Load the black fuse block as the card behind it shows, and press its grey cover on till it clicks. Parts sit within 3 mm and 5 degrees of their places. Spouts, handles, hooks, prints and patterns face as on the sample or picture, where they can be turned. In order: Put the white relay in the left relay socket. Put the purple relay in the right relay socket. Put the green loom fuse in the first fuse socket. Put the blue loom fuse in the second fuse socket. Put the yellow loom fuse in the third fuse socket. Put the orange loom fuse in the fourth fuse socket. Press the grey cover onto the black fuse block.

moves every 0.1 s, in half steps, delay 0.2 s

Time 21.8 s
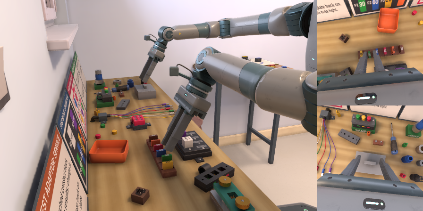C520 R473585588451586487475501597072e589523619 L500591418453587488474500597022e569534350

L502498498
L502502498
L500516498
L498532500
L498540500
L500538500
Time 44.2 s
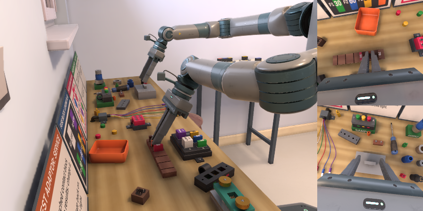C520 R473585588451586487475501597072e589523619 L490599441451586487474500597008e558532372

L502462500
L506430499
L523410508
L546416518e492452501
L580440535
L607468550
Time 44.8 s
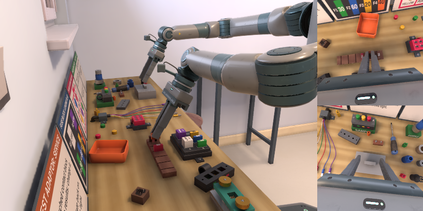C520 R473585588451586487475501597072e589523619 L491591442451586487475500597008e557527372

L626488559
L630502560
L607528548
L578552535
L544550518
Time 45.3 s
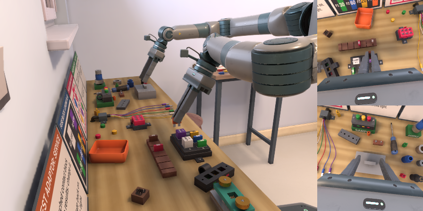C520 R473585588451586487475501597072e589523619 L511584451451586487475500597008e555525376

hold
hold
L504502500
hold
hold
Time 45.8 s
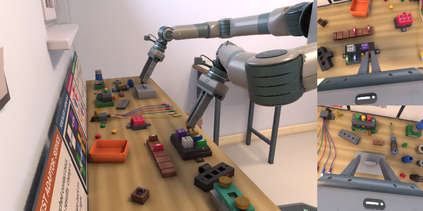C520 R473585588451586487475501597072e589523619 L521591456451586487474500597008e555531380

L502506500
L502516500
L504524500e502510500
L502530498
L502532498
L504542498
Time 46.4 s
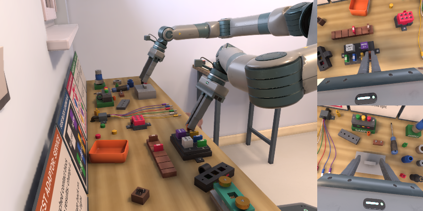C520 R473585588451586487475501597072e589523619 L521594456451586487474500597008e555532380

L504532500
L504526500
hold
hold
L504510500
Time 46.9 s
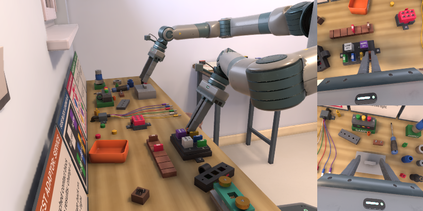C520 R474584588451586487475501597072e589523618 L521596456450586487474500597008e556534380

L504498500
L504496500
hold
hold
hold
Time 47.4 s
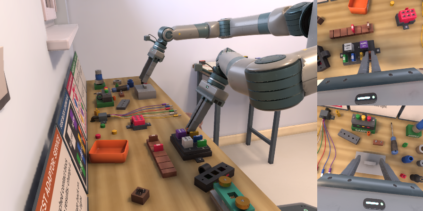C520 R473585588451586487475501597072e589523618 L520596456451586486474501597008e556533380

hold
hold
R504514502500502502500 L504496500502500500514
R507530505
R509546505
R506548503
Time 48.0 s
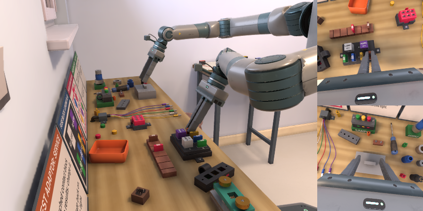C520 R473585588451586487475501597072e589523619 L521596456451586487474500597019e556533380

R504536500
hold
hold
R502498500502500500460
R502498500502500500460
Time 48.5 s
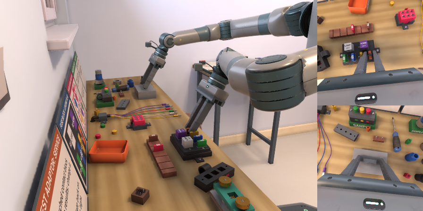C520 R474593589450586487476501597072e590525619 L521596456451586487474500597022e556533380

R502498498500500500460
R502498498500500500490
R502498498500500500490
R502498498500500500490
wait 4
R502456500 L503456494
R504416496 L505416486
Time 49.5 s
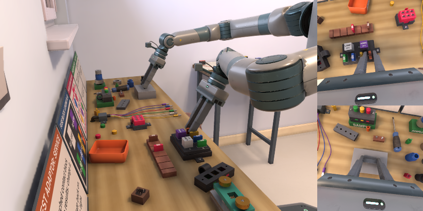C520 R474593589450586487476500597049e590525619 L521596456451586487474500597022e556533380

R508386479 L510390461e497424462
R518388452 L520394432e504398439
R527416417 L525410405e518402414
R532442391 L528424389500500498540e533424399
R538468372 L531444381500500498540e546450387
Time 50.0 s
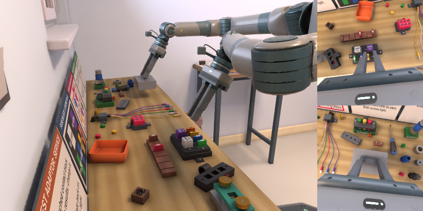C520 R476576584450586488476500597049e590521619 L523579448451586487474499597022e556519371

R542482364 L533458374500498498540e557470378
R544492361 L534470370500498500540e567476377
R544494363e457510474 L536478368498498500540
R544496361 L536484366498498500525
R542496362 L536486366
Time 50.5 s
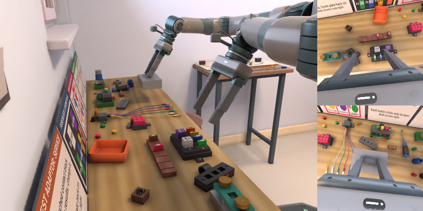C520 R483572560450586488476500597049e587521618 L528570425451586488474499597116e565512351

R544498361 L534486366
R542498362 L536488366
R544498361 L534488368
R544498361e421518431 L536486368500498500500e629492398
R544498361500498500500 L536486368e638492409
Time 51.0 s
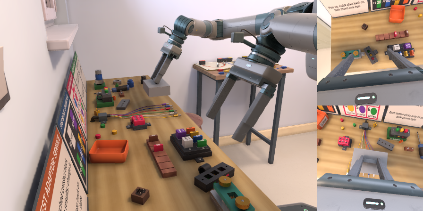C520 R491572532450586488476500597049e576524610 L535568398451586487474500596128e585510327

R542496362 L533486374e637492421
R544498363 L526490409
R542498364 L515494448
R542498364
R540498366
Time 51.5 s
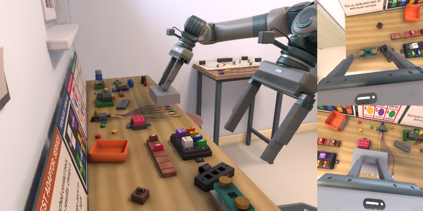C520 R500572504451586487475500597049e560528595 L541566375451586487473499596128e612509309

R542498364
R544498363e434512370 L502498502
R546498363e439506365
R544500365
R542504366
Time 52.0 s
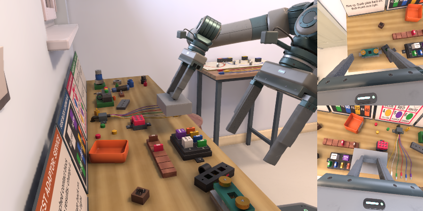C520 R508572477451586488476500597049e545532571 L542565373451586487473500596128e615509308

R542512368500498500500e463496365
R541526376e472490374
R534540392e482498395
R525558427
R515568463
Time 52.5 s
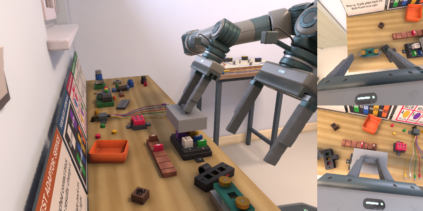C520 R516575450451586488475499597049e536532543 L542565373451586487473500596128e615509308

R507554489
hold
hold
hold
R502498500
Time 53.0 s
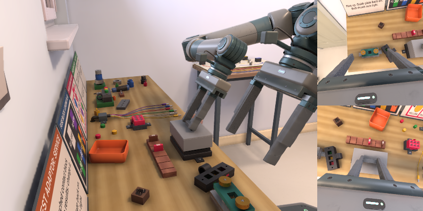C520 R518585443451586487475500597049e536537534 L542565373451586487473500596128e614509308

hold
hold
hold
R501498506 L501498506
hold
L501498506
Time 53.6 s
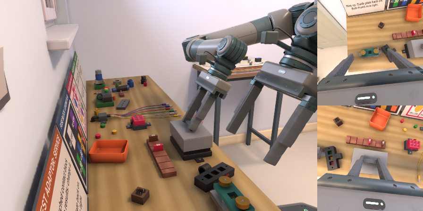C520 R518585442451586487475500597049e536537534 L542566373451586487473500596128e615509308

hold
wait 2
R502500502
R504504502
R504508502
R504514502
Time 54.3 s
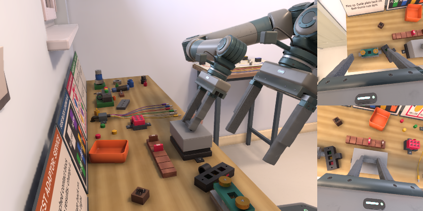C520 R518585443451586487475500597049e536537534 L541566374451586487473500596128e614509308

R502516502
R502516502
R502512502
R502506502
hold
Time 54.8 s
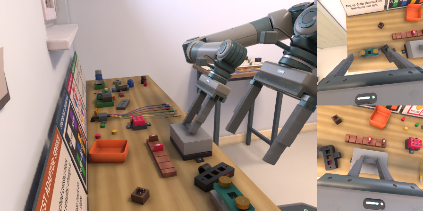C520 R518589443451586487475500597049e537539534 L541566374451586487473500596128e614509308

L502498502
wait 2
R502512502
R502522502
R502534502
R502540502
R502542502500500498500
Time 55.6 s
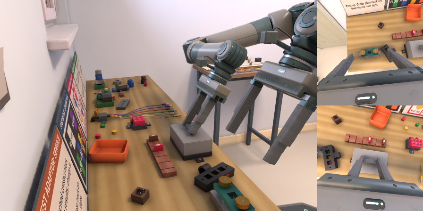C520 R518589443450586487475500597049e537540535 L542565374451586487473500596128e614509308

hold
hold
hold
hold
R502518502
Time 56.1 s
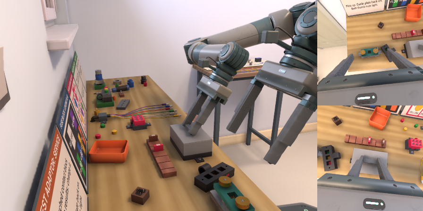C520 R518589443448584486475500597049e537540535 L542565374451586487473500596128e614509308

R502500502
R502496502
hold
R504494500
hold
hold
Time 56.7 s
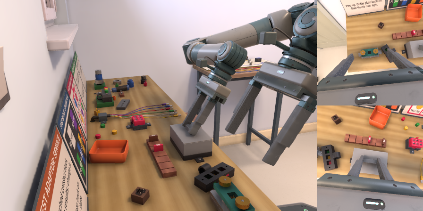C520 R518589443450586487475500597049e537540535 L541566374451586487473500596128e614509308

hold
R502494500500500498523
hold
hold
hold
R504476504
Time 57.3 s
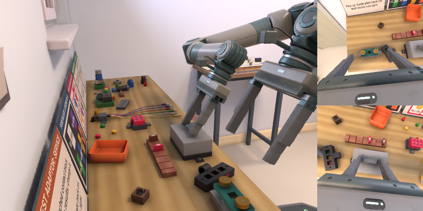C520 R518589443451586487475500597072e537539534 L542565374451586487473500596128e614509308

R509434505e489460495
R527400510500500500540e482422496
R554386515500500500540e477380494
R578390521500500500540e480362496
R593396526500500500515e485344493
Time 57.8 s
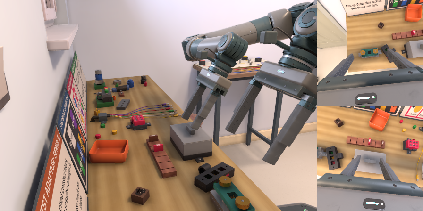C520 R519581443451586487475500597086e536534534 L541566374451586487473500596128e614509308

R583418525e493366495
R554448519e499408494
R527478512e502456496
hold
hold
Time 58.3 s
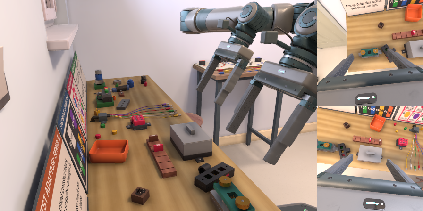C520 R534562447450586486475501597128e533507533 L542566374451586487473500596128e614509308

hold
hold
hold
hold
hold
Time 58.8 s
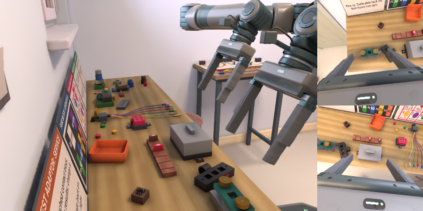C520 R535561447451586487475500597128e533505533 L541566374451586487473500596128e614509308

hold
hold
hold
hold
